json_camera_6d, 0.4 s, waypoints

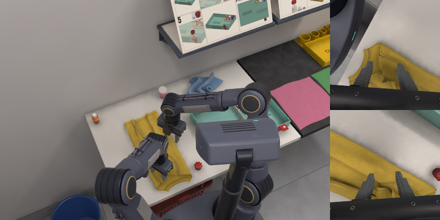R 29 116 1430, 2 61 79, 85 40 -34, 42. L -24 254 1335, 3 62 79, -79 -47 39, 48. Base. Camera 1274, -2 -62 -79
{"right": {"position": [0.029, 0.116, 1.430], "rotation": [0.522, -0.682, 0.511, 0.852, 0.401, -0.336], "gripper": 0.042}, "left": {"position": [-0.024, 0.254, 1.335], "rotation": [-0.610, 0.634, -0.476, -0.792, -0.468, 0.391], "gripper": 0.048}, "base": [0.000, 0.000, 0.000]}

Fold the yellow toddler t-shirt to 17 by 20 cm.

{"right": {"position": [0.057, 0.159, 1.398], "rotation": [0.725, -0.551, 0.412, 0.688, 0.562, -0.460], "gripper": 0.038}, "left": {"position": [-0.031, 0.261, 1.331], "rotation": [-0.804, 0.481, -0.350, -0.594, -0.623, 0.509], "gripper": 0.039}, "base": [0.000, 0.000, 0.000]}
